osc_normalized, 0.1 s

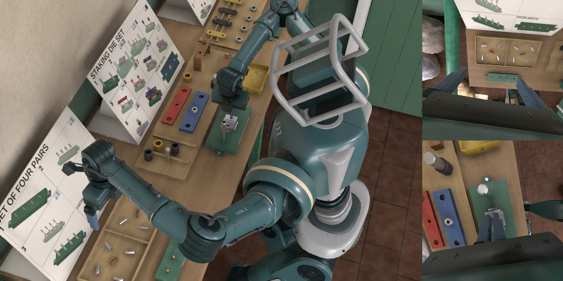R 359 -169 79, 4 -27 -96, -99 -15 0, 7. L 411 436 282, 0 0 -100, 0 -100 0, 110. Base. Camera -191 1102 1608, 28 -57 -77, -89 -46 2

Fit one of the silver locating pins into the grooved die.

[0.000, 0.000, -0.016, 0.000, 0.000, 0.000, 0.99, 0.000, 0.000, 0.000, 0.000, 0.000, 0.000, -1.00, 0.000, 0.000, 0.000]
